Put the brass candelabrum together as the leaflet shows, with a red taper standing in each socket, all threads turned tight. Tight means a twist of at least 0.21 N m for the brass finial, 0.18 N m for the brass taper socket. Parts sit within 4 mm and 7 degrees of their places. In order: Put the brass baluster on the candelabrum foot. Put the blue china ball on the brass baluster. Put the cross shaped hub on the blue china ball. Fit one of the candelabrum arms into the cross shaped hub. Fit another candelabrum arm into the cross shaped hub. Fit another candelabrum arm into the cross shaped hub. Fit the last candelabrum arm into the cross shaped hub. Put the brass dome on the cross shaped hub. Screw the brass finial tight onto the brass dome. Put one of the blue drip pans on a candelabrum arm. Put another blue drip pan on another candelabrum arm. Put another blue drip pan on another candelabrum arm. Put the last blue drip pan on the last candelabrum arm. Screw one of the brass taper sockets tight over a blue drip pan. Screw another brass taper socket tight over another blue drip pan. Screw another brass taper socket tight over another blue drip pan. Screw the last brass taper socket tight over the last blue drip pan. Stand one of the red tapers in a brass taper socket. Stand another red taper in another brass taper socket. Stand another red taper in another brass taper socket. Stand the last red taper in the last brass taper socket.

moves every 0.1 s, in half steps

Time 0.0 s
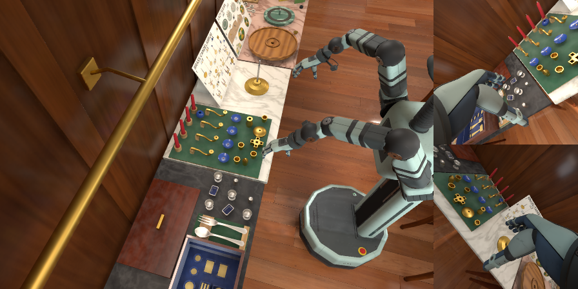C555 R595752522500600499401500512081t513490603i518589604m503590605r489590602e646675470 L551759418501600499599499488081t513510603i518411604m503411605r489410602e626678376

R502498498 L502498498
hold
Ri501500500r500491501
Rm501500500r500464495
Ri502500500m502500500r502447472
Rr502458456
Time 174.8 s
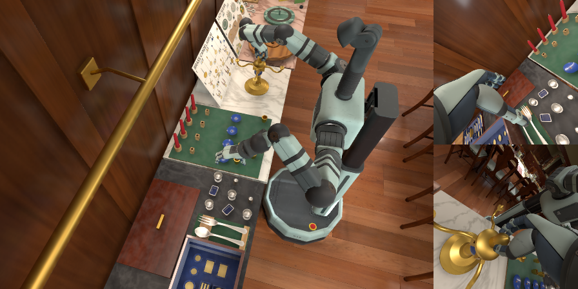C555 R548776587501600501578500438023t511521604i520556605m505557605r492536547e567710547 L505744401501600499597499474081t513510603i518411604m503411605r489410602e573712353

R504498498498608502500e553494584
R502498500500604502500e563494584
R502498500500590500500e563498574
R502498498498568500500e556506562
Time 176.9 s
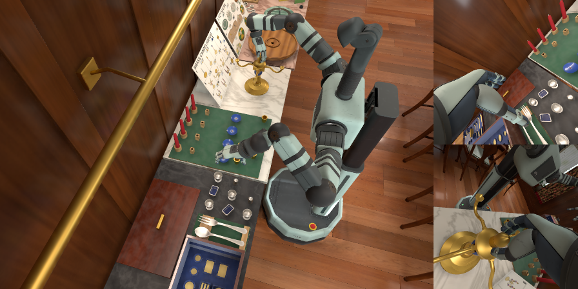C555 R548776587501600501546500411041t512513605i520566606m505567606r492535551e578706561 L505744401501600499597499474081t513510603i518411604m503411605r489410602e573711353

R502498496500390500500r500499504
R502498498500390500500
R502498500500390502500r500500502
R502498500500390502500
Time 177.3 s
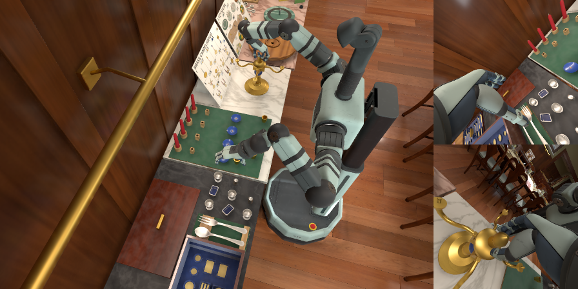C555 R548776586501600500597499475042t512512605i520566606m505567606r492534555e571701543 L505744401501600499597499474081t513510603i518411604m503411605r489410602e573711353

R502498500500390500500
R502498500502392500500
R502498500502392500500
R502500502500390500500
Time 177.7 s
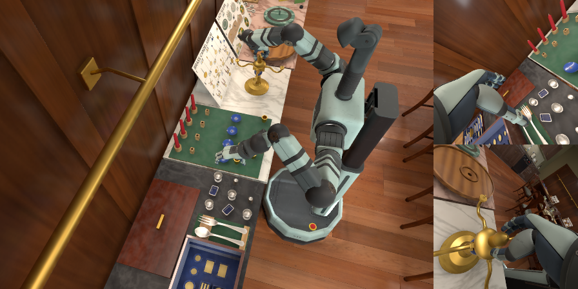C555 R548776586501600500584499555042t512512605i520566606m505567606r492534555e571693523 L505745401501600499597499474081t513510603i518411604m503411605r489410602e573711353

R502500502500390502500e534460452
R502500502500390502500e552446494
R504498504500390500500e558446516
R502498504500390500500
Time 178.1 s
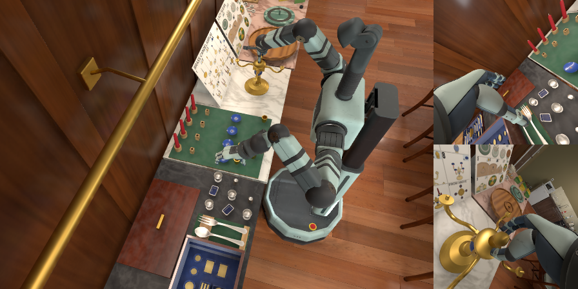C555 R548776586500600499515501599042t512512605i520566606m505567606r492534555e581683519 L505744401501600499597499474081t513510603i518411604m503411605r489410602e573711353

R500500502500390500500
R502500502500390500500e552470552
R502500502500390502500e555478574
R502500502500390502500e549490586
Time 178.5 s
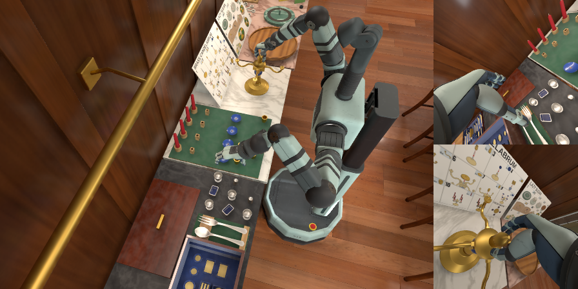C555 R548776585501600499437501578042t512512605i520566606m505567606r492534555e593676529 L505745401501600500597499474081t513510603i518411604m503411605r489410602e573711353

R502498504500390502500
R502498504500390500500
R502500504500388500500
R502500502498388500500
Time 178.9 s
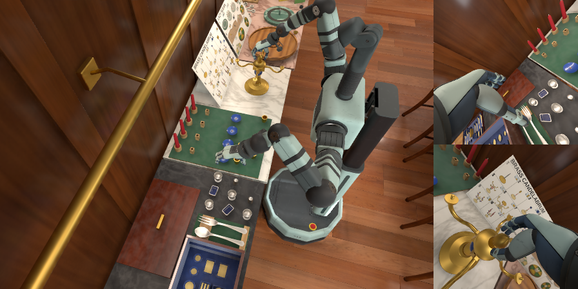C555 R548775586500600500400500506042t512512605i520566606m505567606r492534555e603678550 L505744401501600499597499474081t513510603i518411604m503411605r489410602e573711353

R502500502498388500500
R502500502500390500500
R504500500500390500500
R504500500500390500500
